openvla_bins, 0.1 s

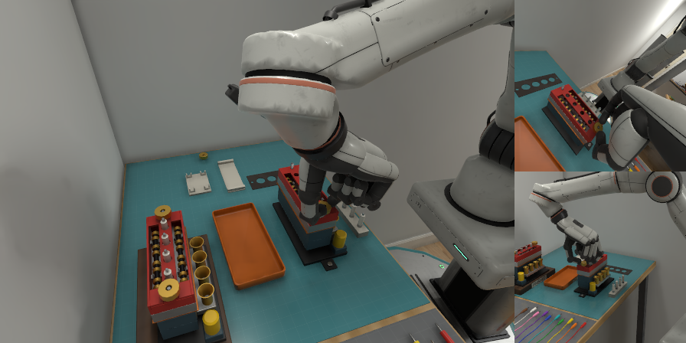R 119 68 496, -2 80 60, 81 -34 48, 6, tips 19 47 154, 25 84 156, 9 64 89, -14 61 79, -31 59 72. Base. Camera 462, 1 -81 -59

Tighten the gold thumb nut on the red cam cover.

128 128 128 127 139 138 0 128 128 128 128 128 128 128 128 128 128 128 128 128 128 128 128 128 128
